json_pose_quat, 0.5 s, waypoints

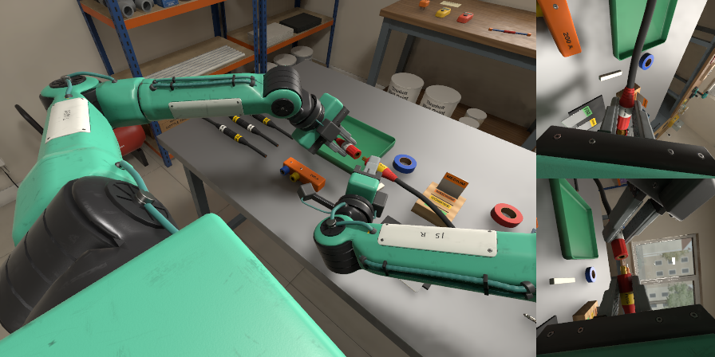R 544 251 1025, 93 37 -5, 3 5 100, 20. L 560 332 1021, 60 -38 -70, 73 -8 68, 20. Camera 106 64 1449, 44 52 -73, 76 -65 0
{"right": {"position": [0.544, 0.251, 1.025], "rotation": [0.397, 0.397, 0.605, 0.564], "gripper": 0.020}, "left": {"position": [0.560, 0.332, 1.021], "rotation": [0.363, 0.724, 0.571, 0.131], "gripper": 0.020}}

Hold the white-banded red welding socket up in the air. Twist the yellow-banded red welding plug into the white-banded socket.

{"right": {"position": [0.541, 0.253, 1.027], "rotation": [0.456, 0.421, 0.606, 0.498], "gripper": 0.000}, "left": {"position": [0.565, 0.328, 1.017], "rotation": [0.363, 0.724, 0.571, 0.132], "gripper": 0.001}}
